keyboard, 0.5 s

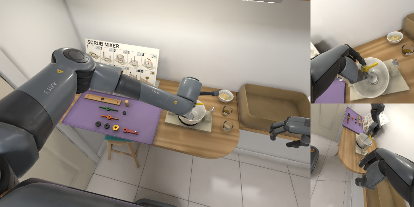R 470 528 233, 1 100 0, -77 1 64, 35, tips 17 21 123, 26 72 125, 6 73 124, -13 41 67. L 179 572 443, 21 97 -7, -5 -6 -100, 8, tips 17 -29 124, 25 -62 125, 6 -45 65, -13 -42 58. Base. Head 11 53. Camera 712, 0 80 61, 100 0 0

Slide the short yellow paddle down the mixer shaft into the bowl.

L> f64 s1 x8
